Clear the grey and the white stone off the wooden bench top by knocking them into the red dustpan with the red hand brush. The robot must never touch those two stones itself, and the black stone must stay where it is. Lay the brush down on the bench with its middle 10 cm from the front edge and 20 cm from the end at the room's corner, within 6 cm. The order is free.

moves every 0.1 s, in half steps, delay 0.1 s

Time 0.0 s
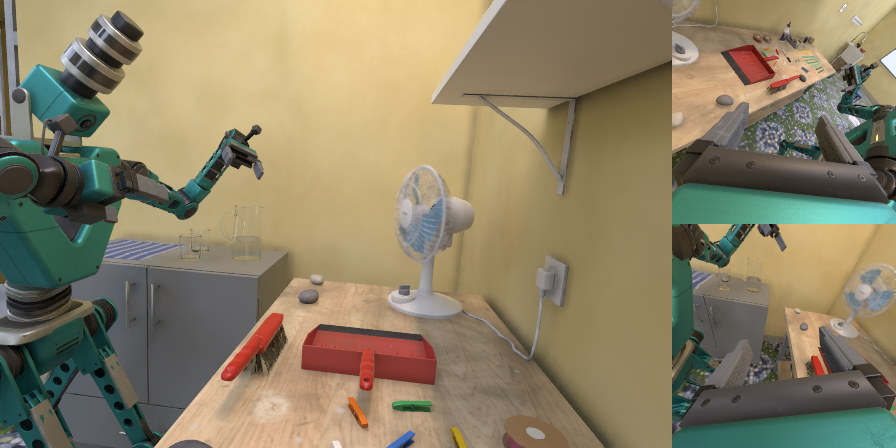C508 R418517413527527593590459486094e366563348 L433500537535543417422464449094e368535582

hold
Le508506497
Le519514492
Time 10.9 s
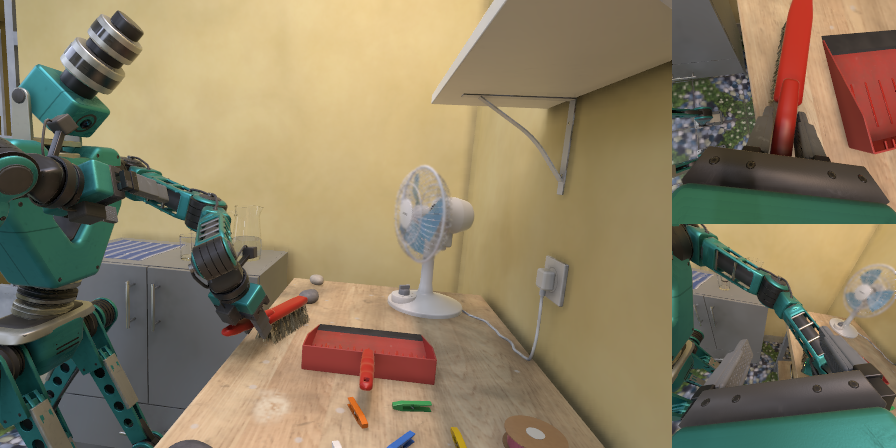C508 R418517413527527593590459486094e366563348 L466581438526581553590500456026e425527477

hold
hold
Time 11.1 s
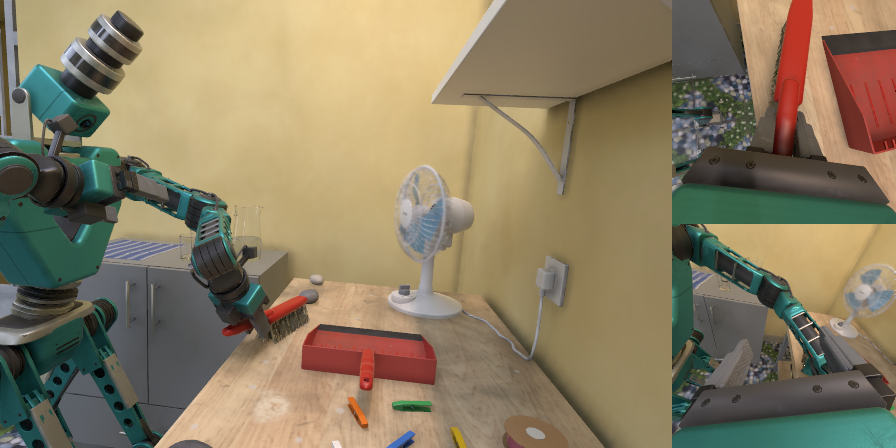C508 R418517413527527593590459486094e366563348 L466581438526581553590500456026e425527477

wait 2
L499474506e511476511
L498448516e523452526
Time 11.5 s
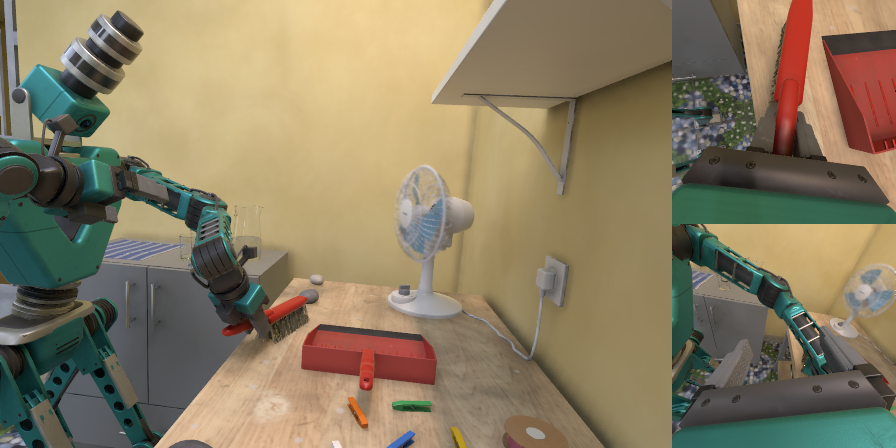C508 R418517413527527593590459486094e366563348 L466579438526581553590500456026e426525478

L496432535500502500500e532438547
L490432553502506500500e534428565
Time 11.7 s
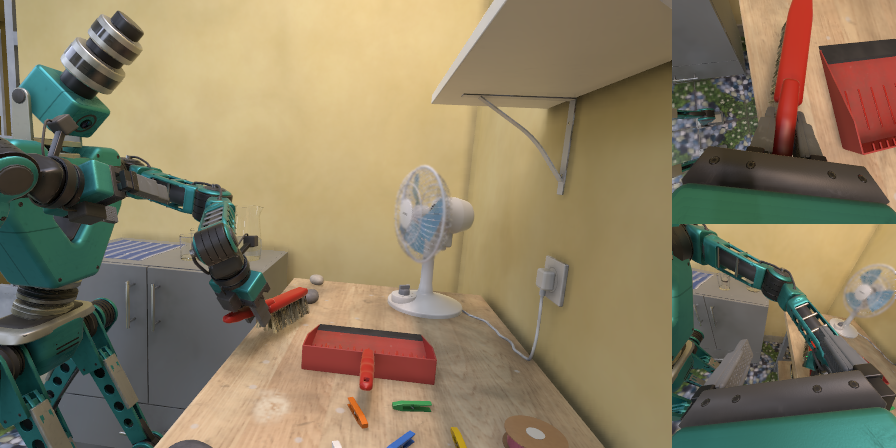C508 R418517413527527593590459486094e366563348 L465572441526581552590500455026e430519483

L488456574502508500500e532426585
L486482590502510500500e523432592
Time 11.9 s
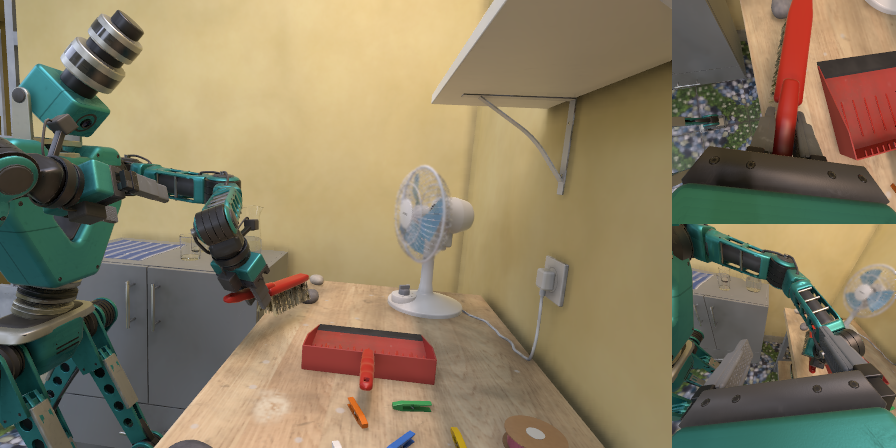C508 R418517413527527593590459486094e365563348 L464566449528581551588499452026e433511492

L483496599502510500500e513430591
L483498601502510500500e503436594
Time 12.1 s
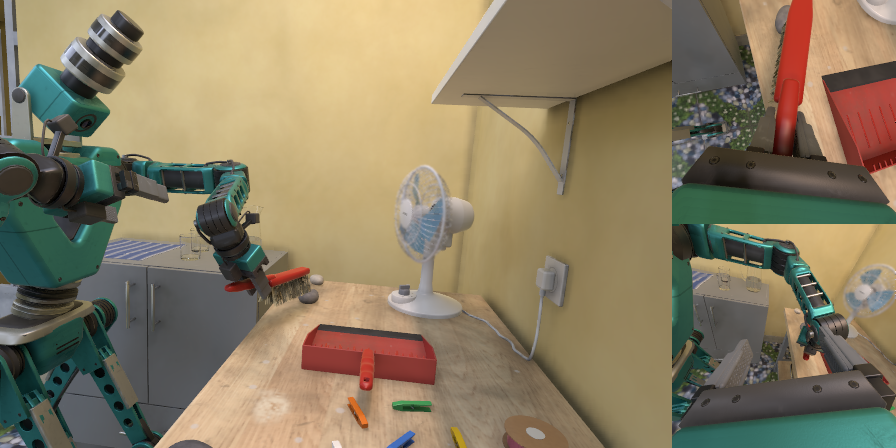C508 R418517413527527593590459486094e365563348 L462566460531581550586499449026e434503503

L483498601502512502500e497460597
L483500599502512502500e491478600
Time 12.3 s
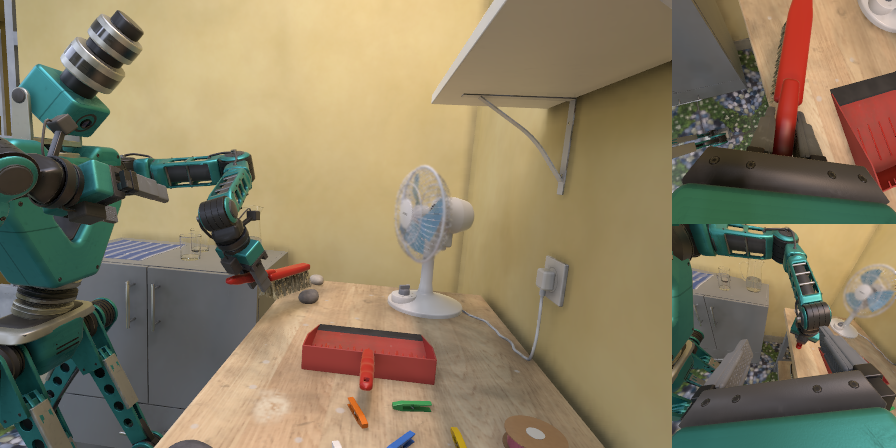C508 R418517413527527593590459486094e365563348 L460566471532581548583500445026e434498514

L483500599502512500500
L485498594502510498500
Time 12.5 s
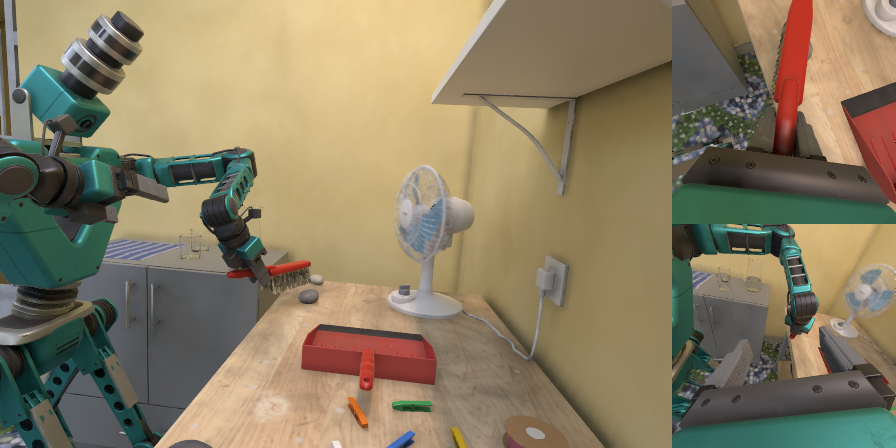C508 R418517413526527593590459486094e366564348 L458566482535581546580500441026e432497526

L486500588502510500500
L487500580502510500500
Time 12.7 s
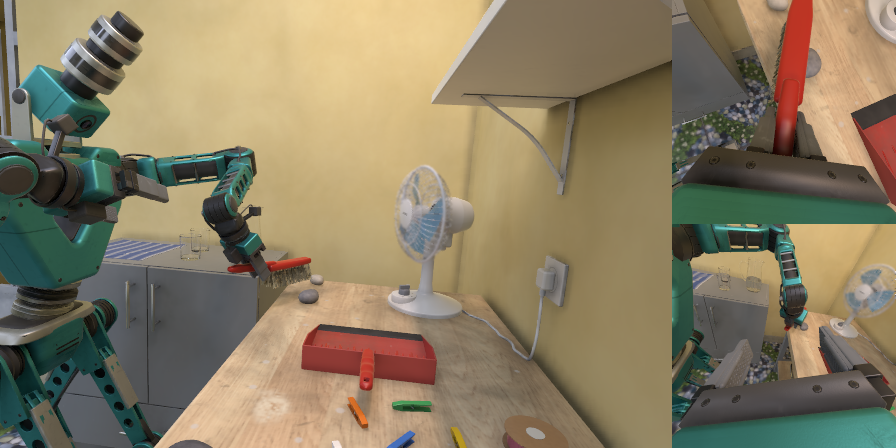C508 R418517413527527593590459486094e366564348 L457566492537582545578500437026e429496536

L489498562502506500500
L493498541502504500500
